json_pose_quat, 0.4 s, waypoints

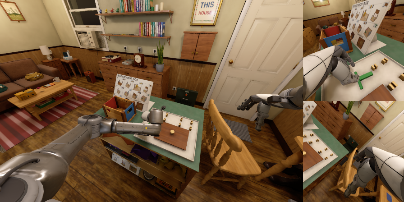R 535 -345 345, 0 0 -100, 100 0 0, 104, tips 9 -10 133, 25 112 135, 7 113 135, -11 113 131. L 670 130 81, 38 -16 -91, -39 -92 0, 18, tips 15 -27 134, 16 -75 136, 7 -47 80, -11 -43 71. Base. Head 11 37. Camera 141 15 675, 78 16 -61, 20 -98 0
{"right": {"position": [0.535, -0.345, 0.345], "rotation": [0.001, -0.707, -0.707, 0.001], "gripper": 0.104, "thumb": [0.009, -0.010, 0.133], "index": [0.025, 0.112, 0.135], "middle": [0.007, 0.113, 0.135], "ring": [-0.011, 0.113, 0.131]}, "left": {"position": [0.670, 0.130, 0.081], "rotation": [0.041, 0.958, -0.194, 0.208], "gripper": 0.018, "thumb": [0.015, -0.027, 0.134], "index": [0.016, -0.075, 0.136], "middle": [0.007, -0.047, 0.080], "ring": [-0.011, -0.043, 0.071]}, "base": [0.000, 0.000, 0.000], "head": [0.199, 0.649]}

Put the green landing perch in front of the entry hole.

{"right": {"rotation": [0.001, -0.707, -0.707, 0.000]}, "left": {"position": [0.685, 0.116, 0.035], "rotation": [0.037, 0.961, -0.173, 0.215], "thumb": [0.014, -0.027, 0.134]}, "head": [0.197, 0.651]}
